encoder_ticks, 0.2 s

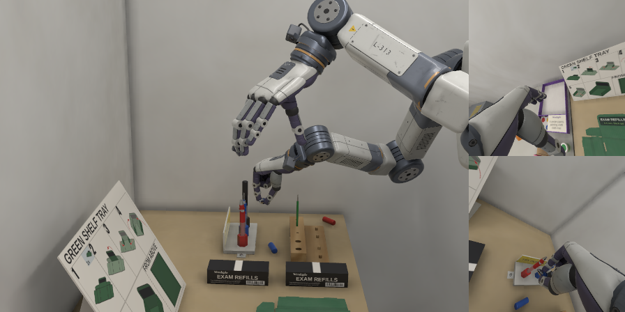R joints -16 37 12 126 -7 -90 58, 400 -493 165, 7 -25 -97, 56 -79 24, 1, tips 15 34 125, 16 57 126, 7 44 68, -10 42 61, -22 41 55. L joints 91 12 -66 83 53 -98 61, 625 -9 452, 0 0 -100, -100 0 0, 96, tips 15 12 123, 21 -106 124, 4 -106 125, -13 -107 122, -28 -104 102. Torso joints 851. Base. Camera 1090 915 718, -38 -88 -27, -92 40 0
1868,2465,2181,3486,1966,1023,2711,1,15,34,125,16,57,126,7,44,68,-10,42,61,-22,41,55,3087,2183,1294,2991,2654,929,2740,96,15,12,123,21,-106,124,4,-106,125,-13,-107,122,-28,-104,102,851,0,0,2048

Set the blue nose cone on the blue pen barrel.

1817,2384,2269,3484,1912,1146,2844,0,15,40,123,17,52,124,7,44,68,-10,42,60,-21,41,54,3088,2183,1294,2990,2654,930,2739,96,15,12,123,21,-106,124,4,-106,125,-13,-107,122,-28,-104,102,851,0,0,2048
